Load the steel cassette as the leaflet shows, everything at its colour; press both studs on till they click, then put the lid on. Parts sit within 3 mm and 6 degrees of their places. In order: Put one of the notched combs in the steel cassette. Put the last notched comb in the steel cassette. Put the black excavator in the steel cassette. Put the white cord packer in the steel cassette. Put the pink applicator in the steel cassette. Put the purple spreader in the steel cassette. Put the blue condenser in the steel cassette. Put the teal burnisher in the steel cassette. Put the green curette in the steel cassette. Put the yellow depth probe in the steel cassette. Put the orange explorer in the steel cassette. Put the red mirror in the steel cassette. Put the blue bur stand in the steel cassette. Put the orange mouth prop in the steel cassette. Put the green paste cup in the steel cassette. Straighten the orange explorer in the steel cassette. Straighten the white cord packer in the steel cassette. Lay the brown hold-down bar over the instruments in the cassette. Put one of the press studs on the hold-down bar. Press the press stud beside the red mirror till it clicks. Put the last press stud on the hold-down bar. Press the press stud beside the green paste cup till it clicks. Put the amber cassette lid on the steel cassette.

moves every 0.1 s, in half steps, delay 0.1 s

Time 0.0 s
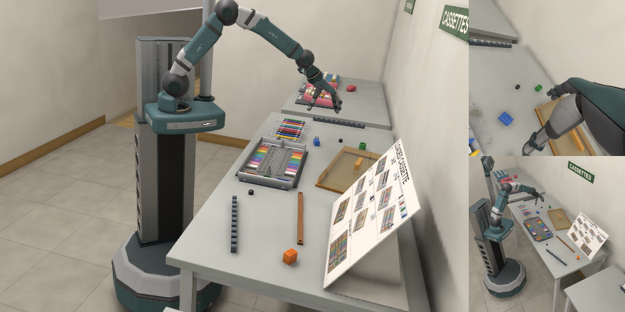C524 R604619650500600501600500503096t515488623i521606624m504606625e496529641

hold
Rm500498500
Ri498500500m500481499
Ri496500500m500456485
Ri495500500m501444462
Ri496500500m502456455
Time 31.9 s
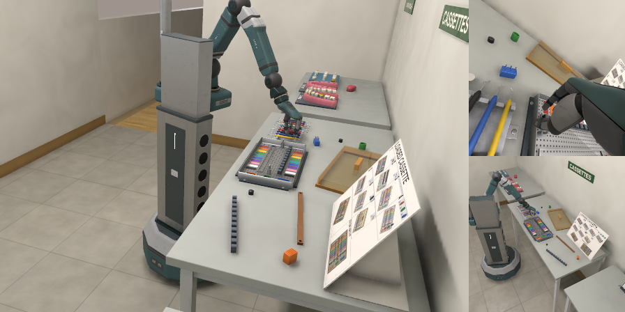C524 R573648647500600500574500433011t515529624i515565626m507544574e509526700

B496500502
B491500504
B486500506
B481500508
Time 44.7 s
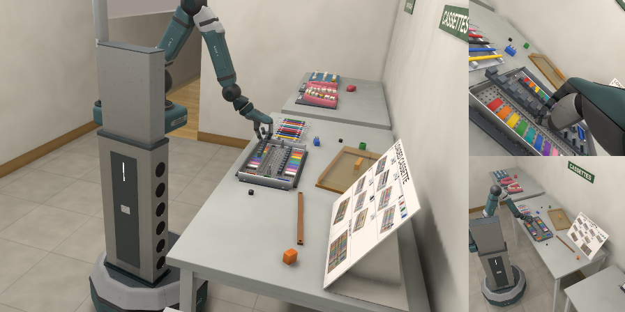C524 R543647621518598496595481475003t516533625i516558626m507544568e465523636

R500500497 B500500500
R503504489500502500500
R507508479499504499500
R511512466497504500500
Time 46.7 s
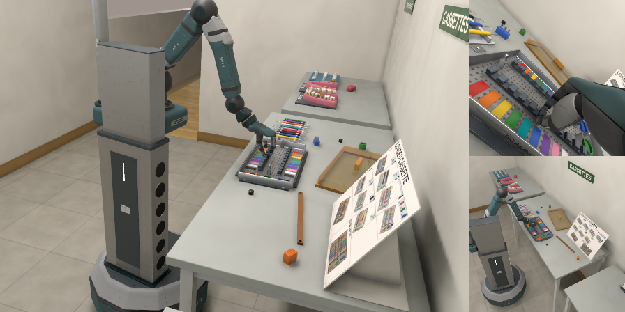C524 R545657611514599494595485471003t515533625i516558626m507544568e475529631

R508504497507500524500
R506502497504500516500
R501500499
hold
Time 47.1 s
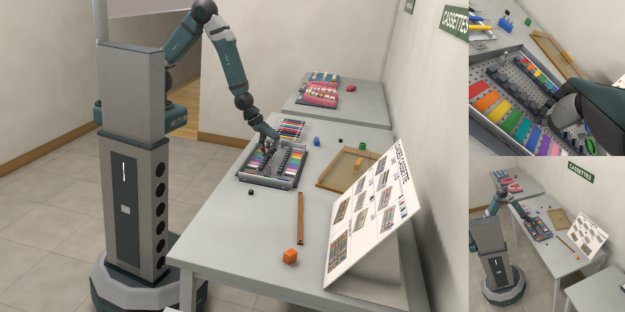C524 R546658611500600498596499471003t516533625i516558626m507544568e475529630

hold
Rt500504499i500495499
Rt500502500i500498500
Rt500499500i500501500
Rt500497500i500503500
Rt500495499i500505499
Rt500493499i499508499m500500502
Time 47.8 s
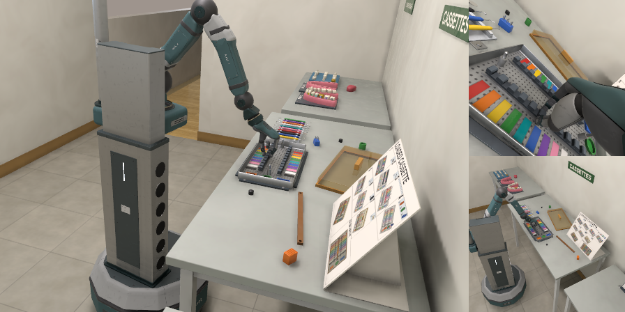C524 R546658611500600498596499471005t516532625i516559627m507544568e475529631

Rt500497499i500506499
Rt499500500i500503500
R500498500t500502500m500500502
R500484500i500499500
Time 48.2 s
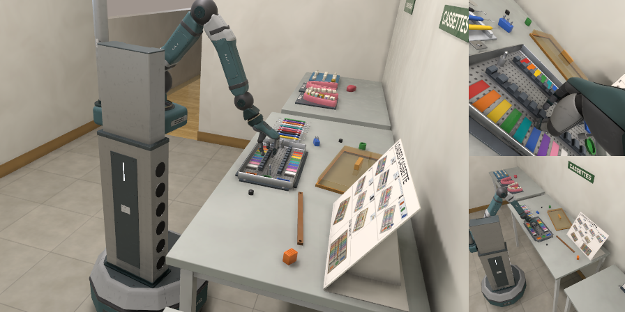C524 R546658611500600498596499471013t515527624i516566626m507544570e475529630

R503468503t500505500i500495500m499500504
R507452516497494500500t500504499i500495499m499500502
R514446531496486501500t500504500i500496500m500500503
R526462554493478501500t500503499i500496499m500500501
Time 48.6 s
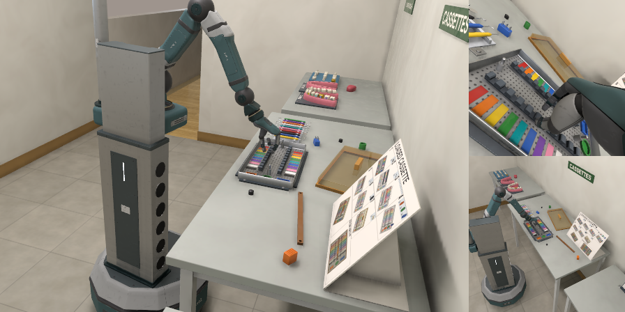C524 R546652612501600498596499472007t515531624i516563626m506544573e471527632

R536484572492472500500t500501500i500499500m500500501
R541498586492468500500t500502500i500496499m500500499
R543500590492466500500t500498500i500501500m500500501
R541500592492466500500t500502499i500497499m500500499
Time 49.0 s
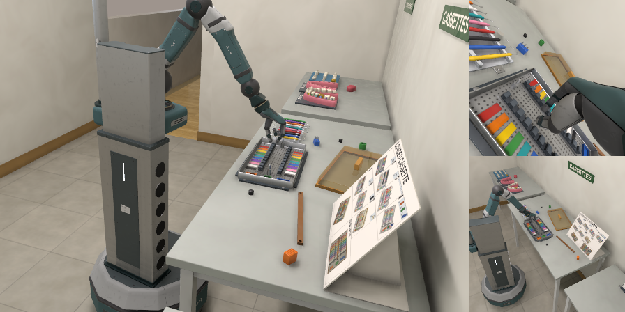C524 R553647625501600492600498491003t515533624i516560625m506544574e470525638

R543500593492466500500t500499501i500502501m500500501
R544500595490468499500t500500501
R544502597492468497500
R544500597492468497500
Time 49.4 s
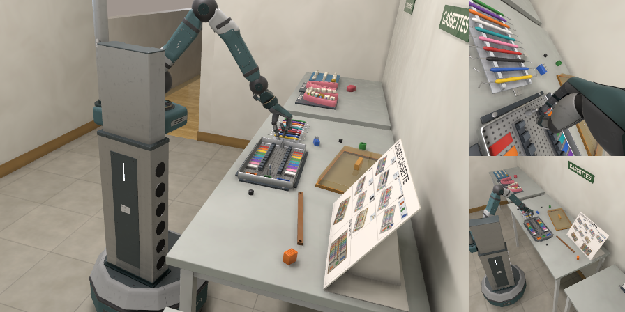C524 R562647643503599486599499516004t515533624i516560626m506544574e475528644

R544500600492468497500
R546500602490468496500
R546500605490468496500
R547500603490468496500
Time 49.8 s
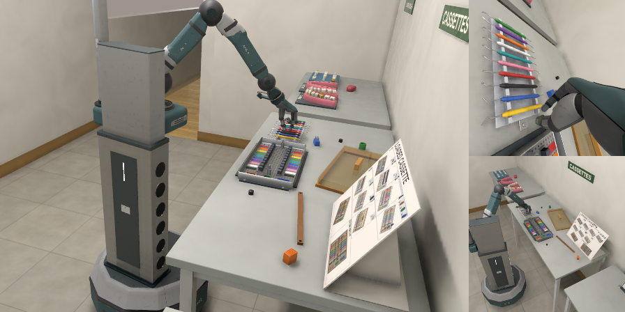C524 R572647662509598480592499538004t515533625i516561626m506544574e481532651

R547500603490470496500
R546502602490470496500
R544502603492470494500
R544500603492472494500
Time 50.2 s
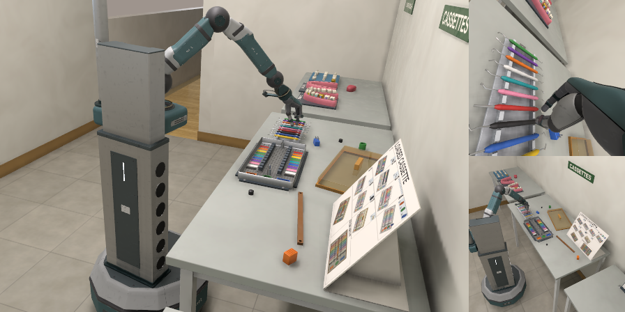C524 R583647683516596475581501558004t515533625i516561626m506544574e488539659

R546500602492472494500
R544500600490474493500
R544500600490474493500
R546500602491474492500
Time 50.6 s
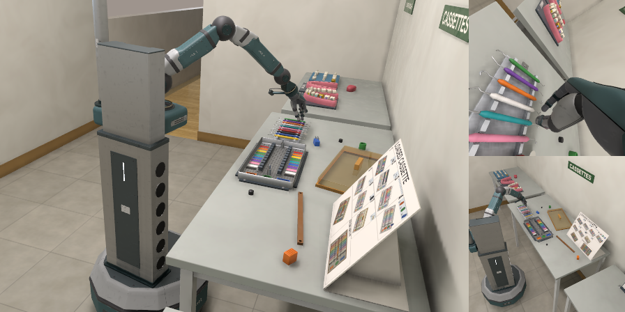C524 R593647703525593473568503573004t515533625i516561626m506544574e494548668

R544502600493476493500
R540502590493478493500
R534500579493480493500
R527498561494486494500
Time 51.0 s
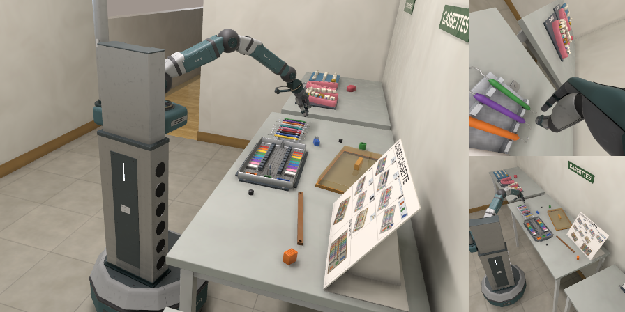C524 R603648723534590472555506584004t515533625i516561626m506544574e499562677

R518500544497490497500
R510500521
R503500508
hold
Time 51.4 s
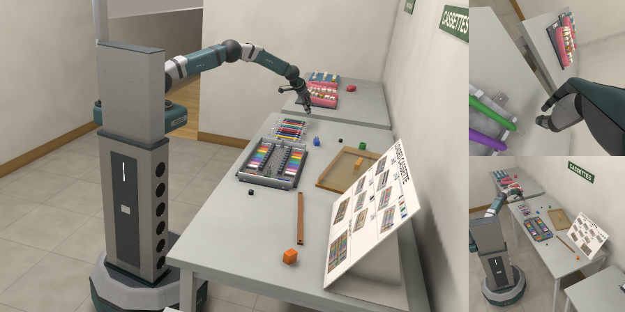C524 R608647732538588472548507587004t515533625i516561626m506544574e502572682

hold
B500500501
B500500508
B500500521
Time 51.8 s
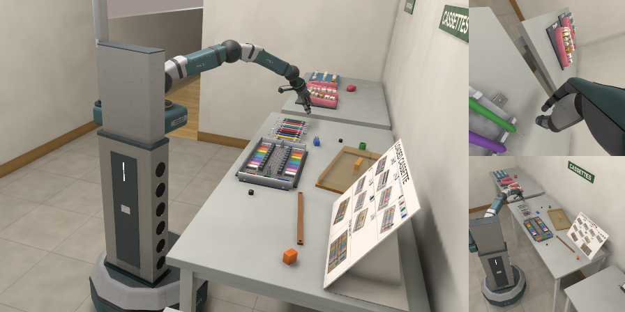C524 R608647733538588472548507587004t515533625i516561626m506544574e502572682

R499500501 B500500538
R497498503 B500500552
B500500563
R499500501 B500500570
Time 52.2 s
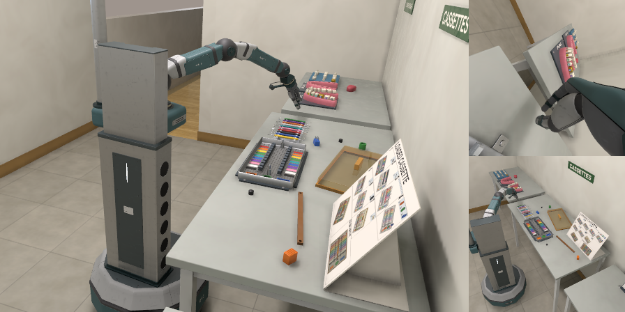C524 R594647754541588477537507592004t515533625i516561626m506544574e497571689

B500500574
B500500575
B500500572
B500500566
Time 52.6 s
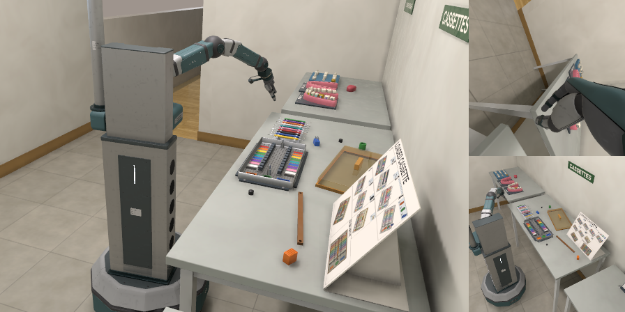C524 R565647788545588486517507598004t515533625i516561626m506544574e483572703

B500500556
B500500543
R501500499 B500500528
B500500513
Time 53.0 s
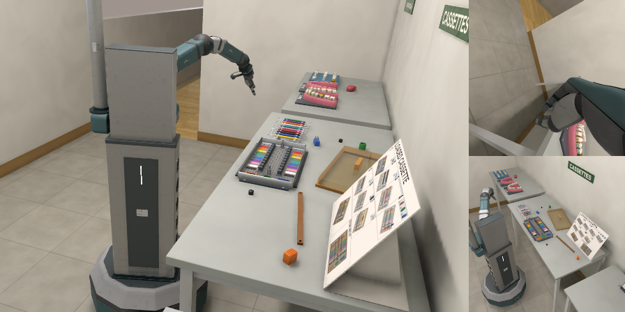C524 R539647807547588493502507600004t515533625i516561626m506544574e470572712

R504500499 B495500500
B486500492
R500498497 B475500485
B464501479
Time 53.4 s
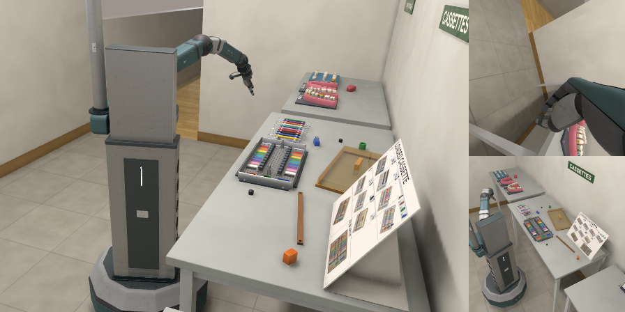C524 R540648804547588493502507600004t515533625i516561626m506544574e469572711

R500498497 B454501474
B445501471
B439502469
B434502465
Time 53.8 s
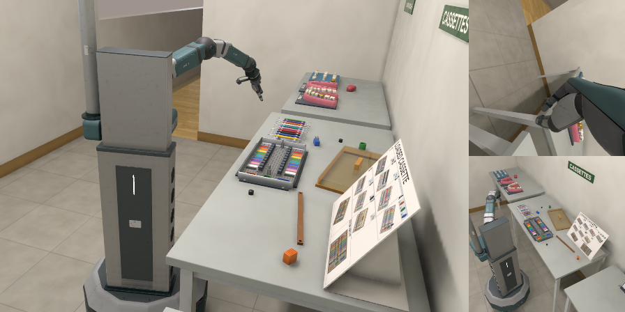C524 R552648774546588489509507599004t515533625i516561626m506544574e474572689

B431502464
B430502464
B431503463
B434502465
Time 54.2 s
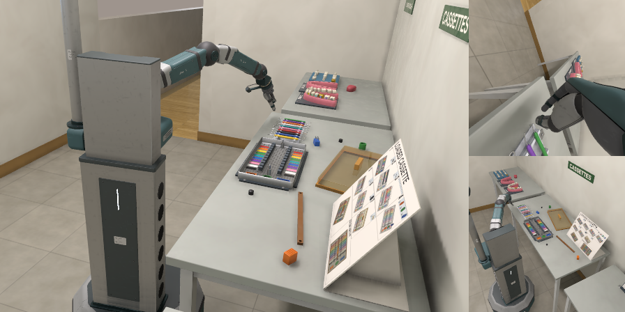C524 R565647731545588485520507598004t515533625i516561626m506544574e478572655

B439502469
B445502473
B453501476
B463501482
